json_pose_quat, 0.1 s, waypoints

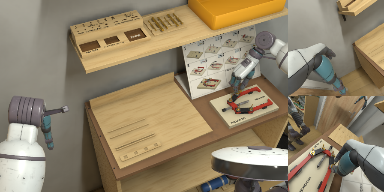R 713 -402 85, 1 0 -100, -8 100 0, 6, tips 22 39 154, 24 78 155, 9 54 92. L 643 495 316, 0 0 -100, -100 0 0, 119, tips 22 14 152, 30 -130 154, 6 -130 154. Base. Camera -136 444 1195, 64 -26 -72, -40 -92 -2
{"right": {"position": [0.713, -0.402, 0.085], "rotation": [0.003, -0.040, 0.999, 0.000], "gripper": 0.006, "thumb": [0.022, 0.039, 0.154], "index": [0.024, 0.078, 0.155], "middle": [0.009, 0.054, 0.092]}, "left": {"position": [0.643, 0.495, 0.316], "rotation": [0.001, 0.708, -0.707, -0.002], "gripper": 0.119, "thumb": [0.022, 0.014, 0.152], "index": [0.030, -0.130, 0.154], "middle": [0.006, -0.130, 0.154]}, "base": [0.000, 0.000, 0.000]}

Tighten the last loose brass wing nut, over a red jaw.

{"right": {"position": [0.714, -0.401, 0.087], "rotation": [-0.005, -0.178, 0.984, 0.000], "thumb": [0.021, 0.040, 0.154], "index": [0.024, 0.077, 0.155]}, "left": {"position": [0.644, 0.495, 0.317], "rotation": [0.001, 0.708, -0.707, -0.001]}}
